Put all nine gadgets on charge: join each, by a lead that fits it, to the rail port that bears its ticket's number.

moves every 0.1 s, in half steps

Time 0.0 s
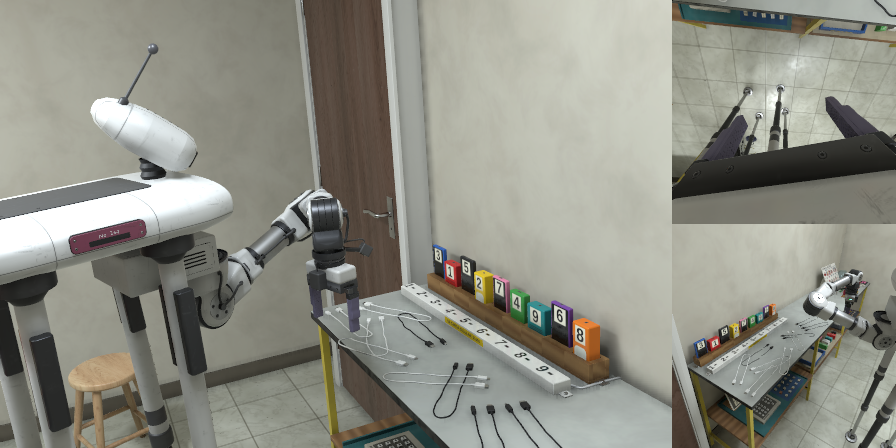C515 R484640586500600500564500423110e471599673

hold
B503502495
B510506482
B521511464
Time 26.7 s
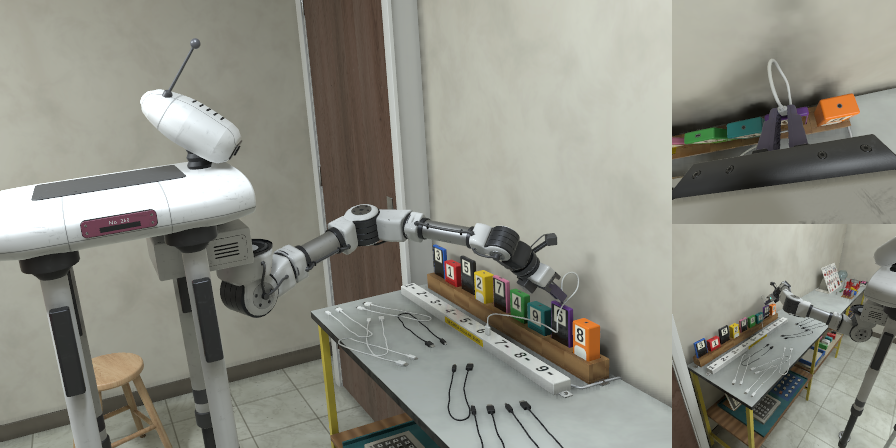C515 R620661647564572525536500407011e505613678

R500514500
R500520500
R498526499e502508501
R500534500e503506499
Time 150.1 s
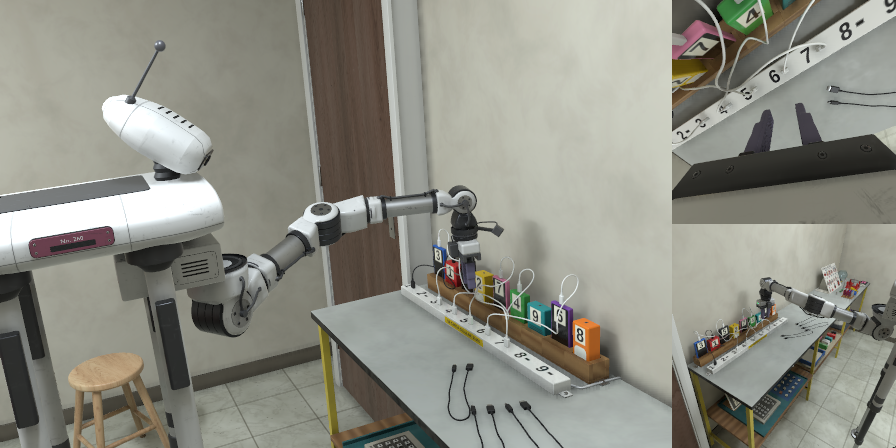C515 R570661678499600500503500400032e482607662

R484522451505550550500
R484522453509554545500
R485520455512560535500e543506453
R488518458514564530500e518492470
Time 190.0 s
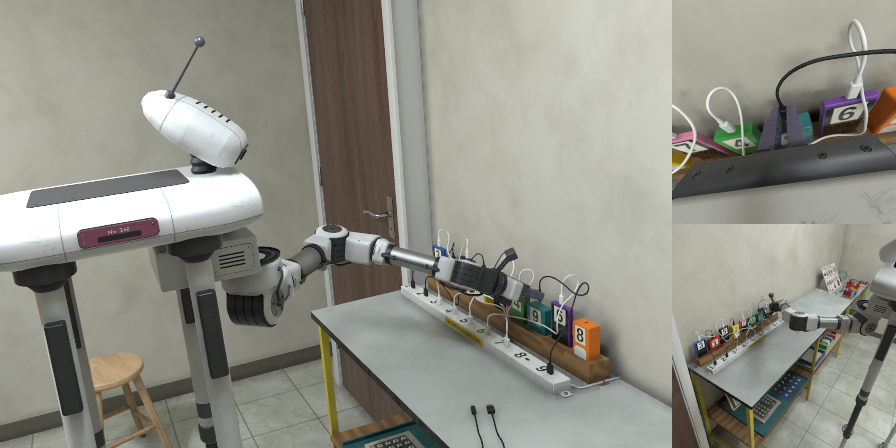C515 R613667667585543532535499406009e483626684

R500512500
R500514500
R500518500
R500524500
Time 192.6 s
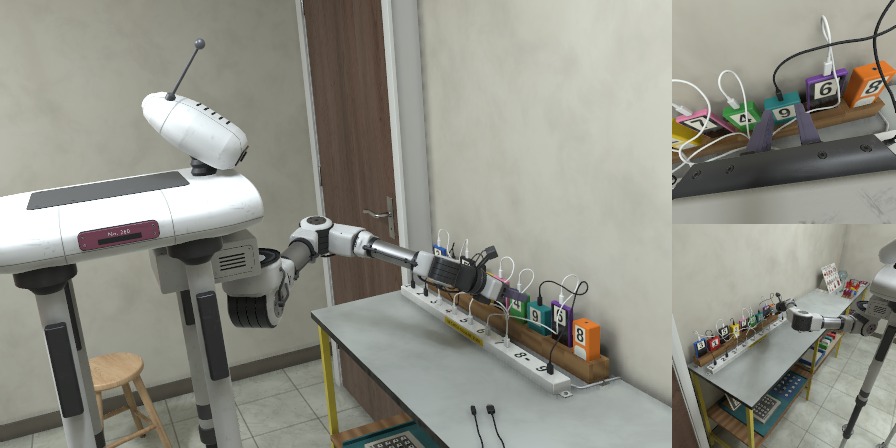C515 R597664659583549525528500404031e472618688

R445498430493550546500e471390484
R455502433495552549500e489442488
R463508433499552548500e511488493
R467508434503554549500e531500489
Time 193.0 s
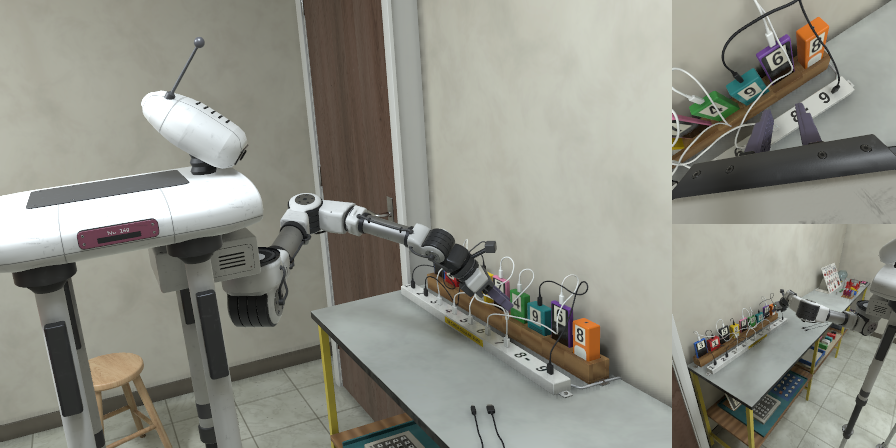C515 R587664645566575497494501400032e469604686

R467510433507554549500
R467512433510554547500
R470514436517552545500
R472514438522552543500e580490454
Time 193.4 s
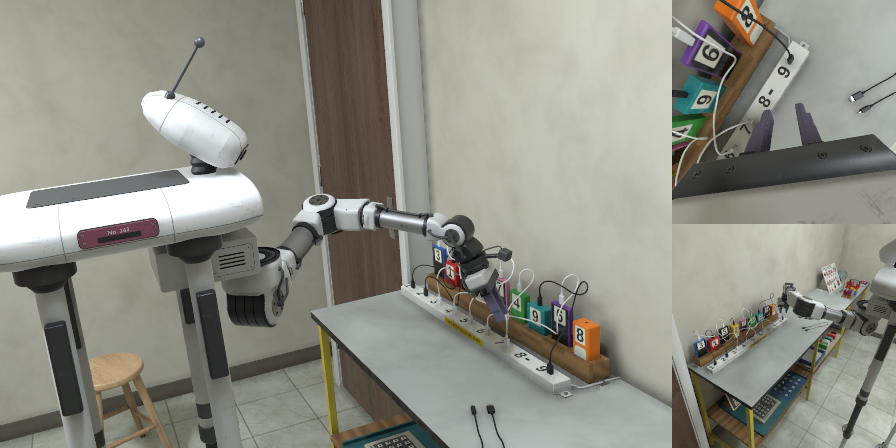C515 R581666634539591484462500407032e480605681

R471514440527552540500e581482444
R473514441528552538500e584486437
R472516443533550536500e584500435
R475516441536550533500e583512432
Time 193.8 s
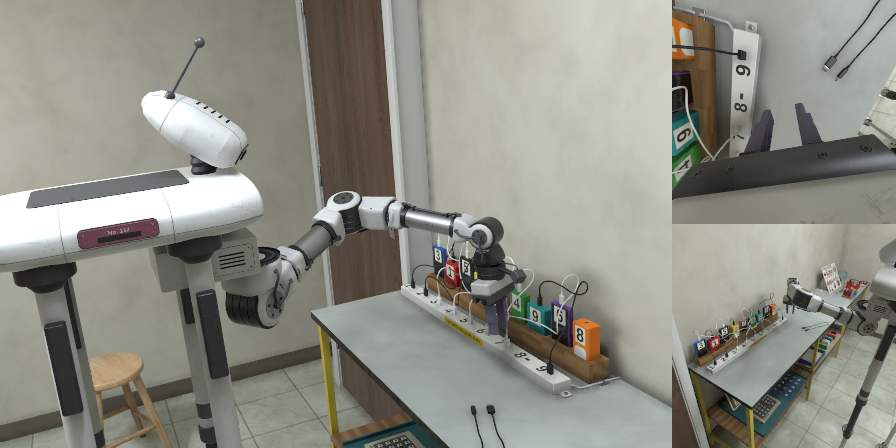C515 R575669621504600496428500430032e497602670

R472520443539550529500e577506426
R474520443542552526500e569492417
R474520443543552522500e563484411
R474522443544552519500
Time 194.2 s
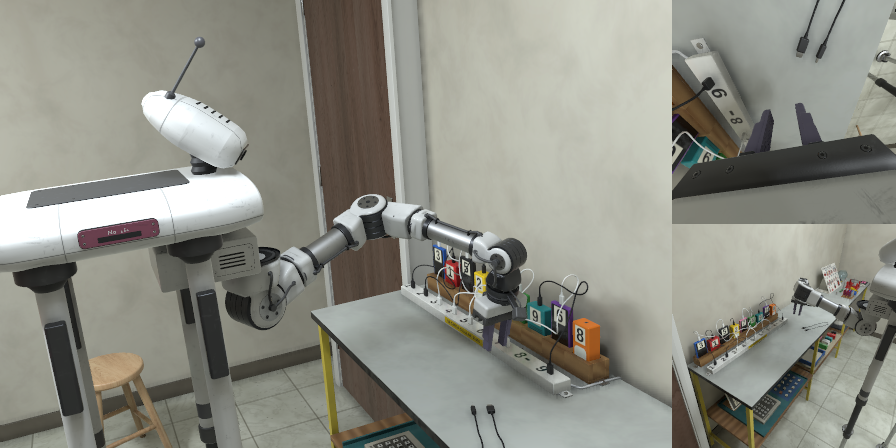C515 R570673609489596526408500460032e511602654

R474528443546550513500
R476532444548550509500
R477548446545548504500
R480564451539542502500e538512407
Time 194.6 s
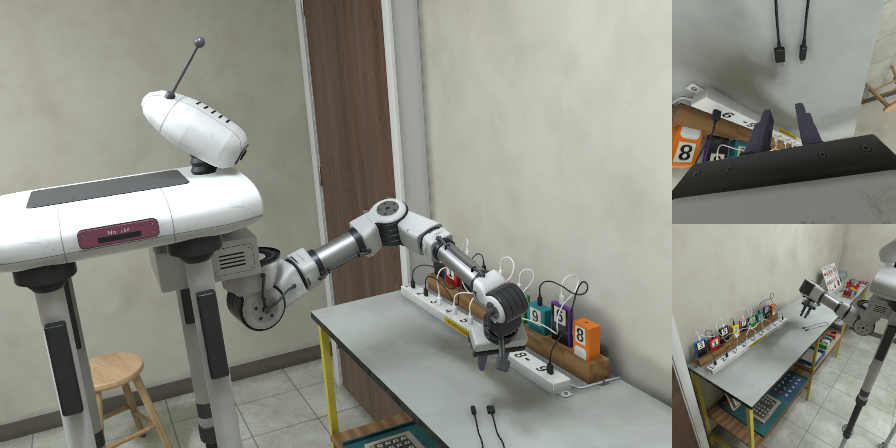C515 R566679598497581558400500494032e522603635

R487576468525528500500e529520430
R495576488e521532463
R500562500e514536490
R501540503
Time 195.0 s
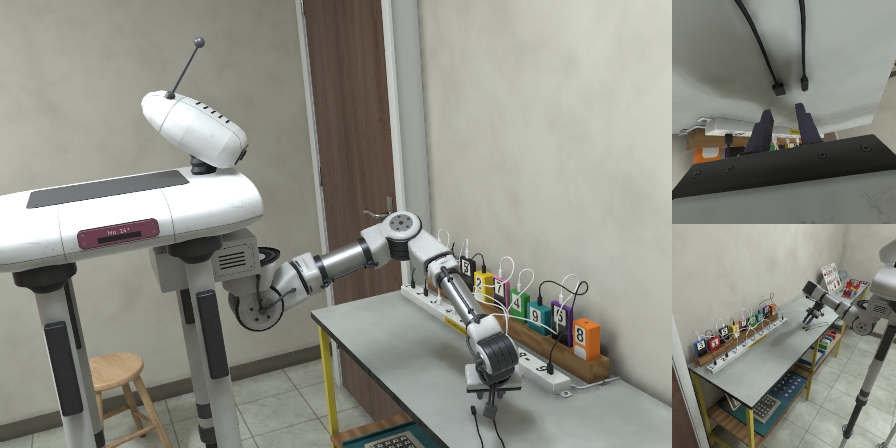C515 R564694594505574567400500507032e526608626

R499518497
R498506499500500500500
hold
hold
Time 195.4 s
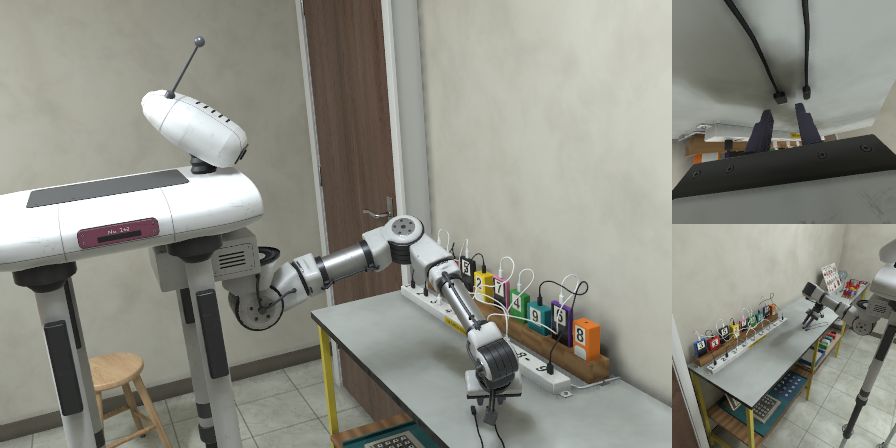C515 R564696594505574567400500507032e527610626

R501510503500498500500
R503520503
R501528503500498500500
R501528503500498500468
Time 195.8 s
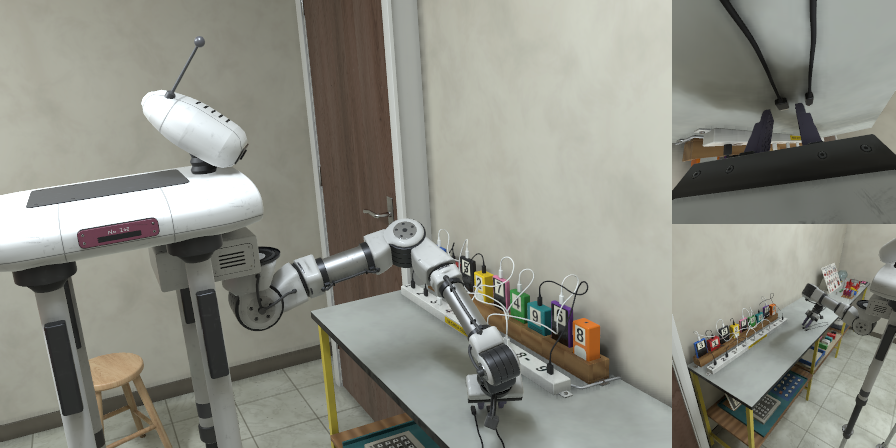C515 R564700595504574567400500506032e527612625

R500518500
hold
hold
hold
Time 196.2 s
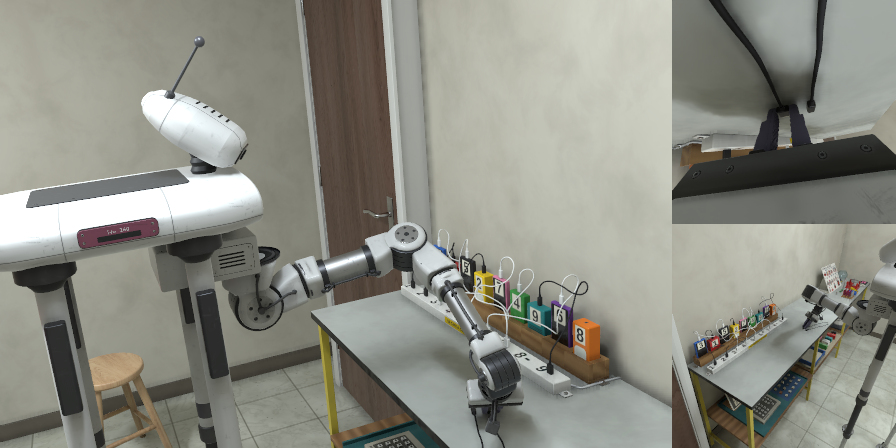C515 R564702595503574567400500505016e528614625

hold
R500498500
R500484500
R501462503e492470506
R504428506494494500500e484452516
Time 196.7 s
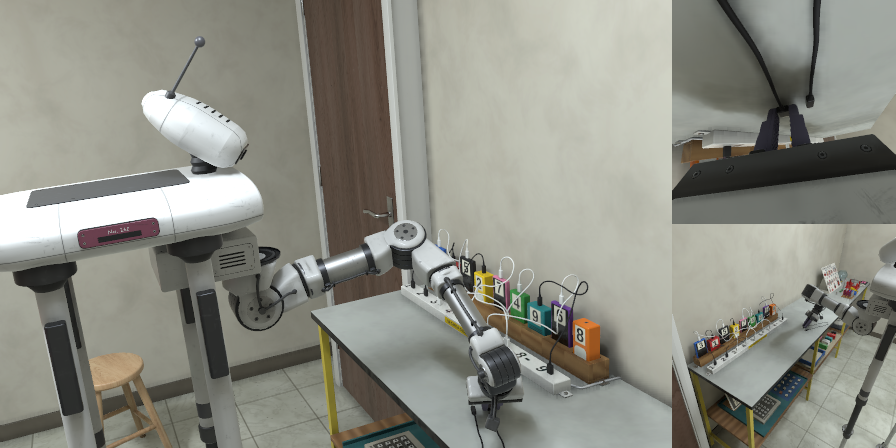C515 R564698595504574567400500505016e527611626

R508406509487486500500e476442530
R517416518475470498500
R527444526465454497500
R534468532459446495500
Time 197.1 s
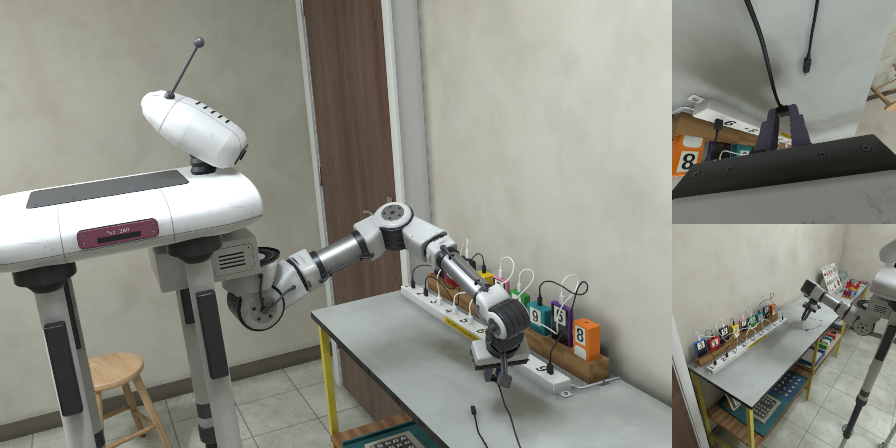C515 R567683598493584554401501486016e522603635

R534478532459446491500e471506569
R532484531459446485500e466504571
R532488531460446481500e465506570
R534492532463446478500e460510571
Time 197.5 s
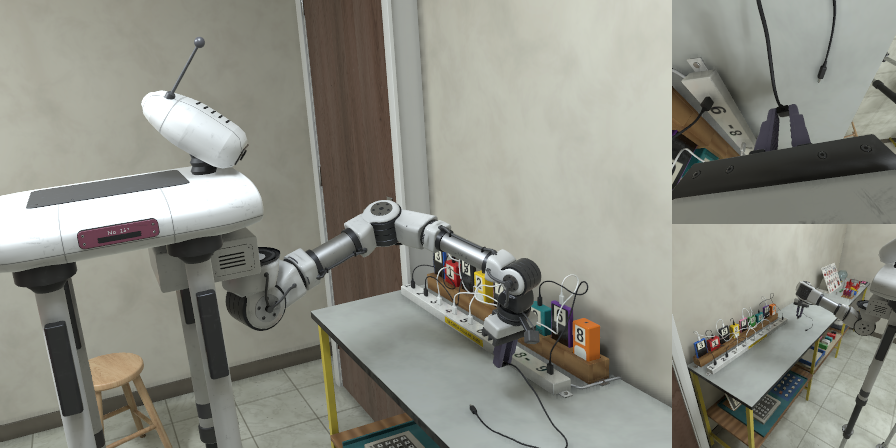C515 R574679604487596524413500450016e516605648

R534494532466446476500e456510570
R534494532468446471500e452508569
R534494532471446467500e449506566
R534496532473446466500e447504561
